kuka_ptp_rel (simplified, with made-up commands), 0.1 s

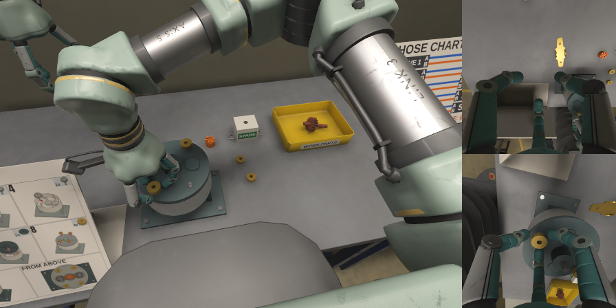R joints 109 -3 -101 106 -101 88 -82, 352 100 171, 0 0 -100, 95 -33 0, 35, tips 0 -26 146, 22 13 147, -22 13 147. L joints 116 33 -109 68 -107 115 -66, 590 274 290, 0 0 -100, 50 -87 0, 59, tips 0 37 147, 33 -19 147, -32 -19 147. Torso joints 343. Camera 101 -12 570, 60 -11 -79, -18 -98 0

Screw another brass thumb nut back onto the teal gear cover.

R: PTP_REL {A1 0.51, A2 -0.12, A3 -0.43, A4 -0.06, A5 0.74, A6 -0.75, A7 -11.33}
R: GRIP(34.4)
L: GRIP(58.4)
